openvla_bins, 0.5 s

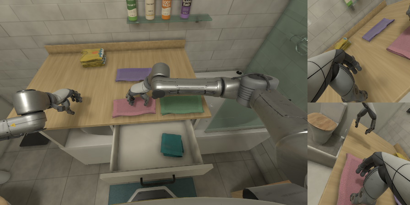R -81 5 736, 0 62 79, -98 -15 12, 55, tips 13 15 134, 25 86 135, 7 86 135, -11 87 131. L -395 19 695, 1 54 84, -8 84 -54, 55, tips 13 -15 134, 25 -87 135, 6 -87 135, -12 -87 131. Base. Head -5 52. Camera 1515, 0 -61 -79

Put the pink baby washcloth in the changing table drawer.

109 124 154 129 100 93 135 128 128 128 128 128 128 128 128 128 128 128 128 128 128 128 128 128 128 136 128 128 128 128 128 128 128 128 128 128 128 128 128 128 128 128 128
